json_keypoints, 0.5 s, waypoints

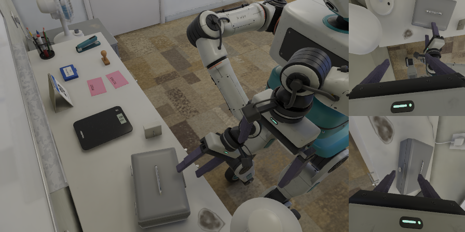R 504 -23 106, 63 -20 -75, 71 -23 66, 80. L 417 142 343, 0 0 -100, 0 -100 0, 128. Camera 754 316 856, -33 -58 -75, -87 49 0
{"right": {"points": [428.3, 1.0, 196.7, 468.0, -11.4, 73.6, 539.2, -34.7, 139.4]}, "left": {"points": [416.7, 142.1, 463.2, 417.0, 67.9, 343.3, 416.6, 215.9, 343.2]}}

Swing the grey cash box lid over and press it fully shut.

{"right": {"points": [392.7, 11.5, 277.3, 414.1, 5.4, 138.1, 520.6, -29.7, 234.8]}, "left": {"points": [417.3, 142.1, 462.6, 417.5, 68.0, 342.7, 417.1, 216.0, 342.6]}}
